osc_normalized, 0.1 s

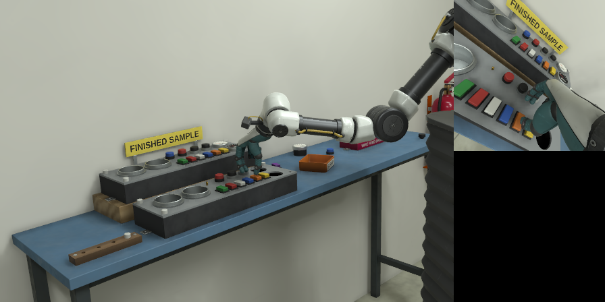R 603 -286 90, 1 0 -100, 59 -81 0, 36, tips 14 22 123, 24 72 125, 7 73 125, -10 40 66, -21 39 60. Base. Camera 787 1226 535, -7 -97 -24, -99 9 -6

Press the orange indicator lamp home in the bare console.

[-0.003, -0.002, -0.006, 0.000, 0.000, 0.000, 0.23, 0.000, 0.000, 0.000, 0.000, 0.000, 0.000, 0.000, 0.000, 0.000, 0.000, 0.000, 0.000, 0.000, 0.000, 0.000, 0.000, 0.000, 0.000]
